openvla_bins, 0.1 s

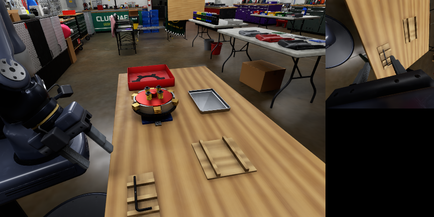R -152 106 416, 54 68 49, 82 -55 -15, 60. Base. Camera 1228, -4 -86 -51

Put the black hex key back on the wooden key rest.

done
